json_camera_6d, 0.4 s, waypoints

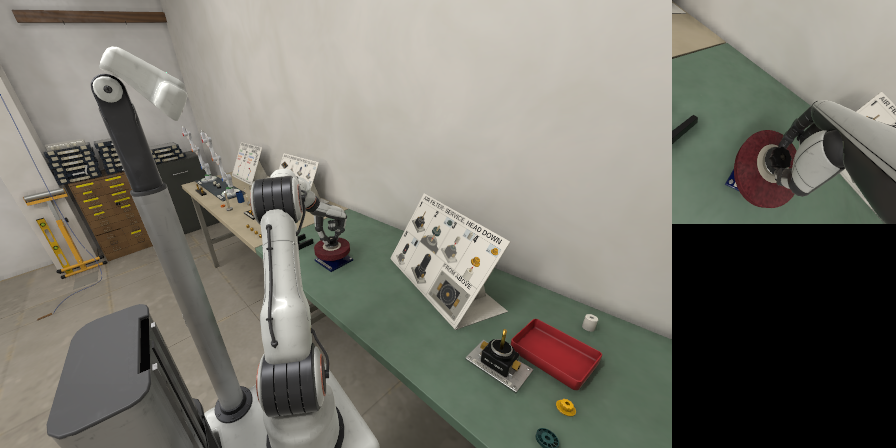R -18 60 1249, 10 89 44, 81 -33 49, 19, tips 11 38 176, 25 92 177, 9 64 89, -14 61 79, -31 59 72. Base. Camera 715, -10 -89 -44
{"arm": {"position": [-0.018, 0.060, 1.249], "rotation": [-0.583, -0.307, 0.752, 0.806, -0.330, 0.491], "gripper": 0.019, "thumb": [0.011, 0.038, 0.176], "index": [0.025, 0.092, 0.177], "middle": [0.009, 0.064, 0.089], "ring": [-0.014, 0.061, 0.079], "little": [-0.031, 0.059, 0.072]}, "base": [0.000, 0.000, 0.000]}

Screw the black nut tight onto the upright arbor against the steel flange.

{"arm": {"position": [-0.017, 0.058, 1.247], "rotation": [-0.564, -0.309, 0.766, 0.820, -0.321, 0.475], "gripper": 0.021, "thumb": [0.011, 0.037, 0.176], "index": [0.025, 0.094, 0.177], "middle": [0.009, 0.064, 0.090], "ring": [-0.014, 0.060, 0.080], "little": [-0.031, 0.059, 0.073]}, "base": [0.000, 0.000, 0.000]}
